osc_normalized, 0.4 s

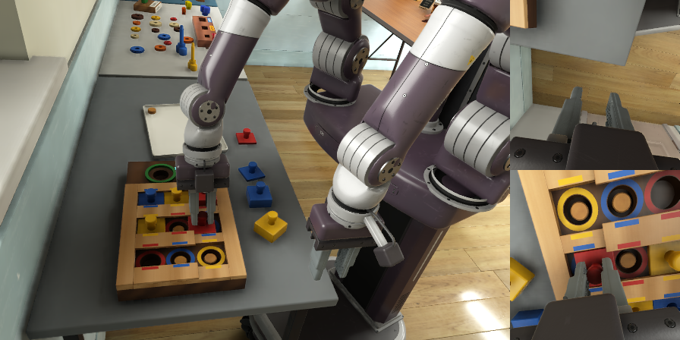R 459 -50 66, 5 19 -98, 95 -31 -1, 20. L 347 189 122, 0 0 -100, -95 32 0, 33. Base. Camera 701 445 603, -46 -65 -60, -86 50 12

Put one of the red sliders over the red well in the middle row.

[0.239, -0.075, 0.000, 0.000, 0.000, 0.000, 0.80, 0.000, 0.000, 0.000, 0.000, 0.000, 0.000, 0.30, 0.000, 0.000, 0.000]
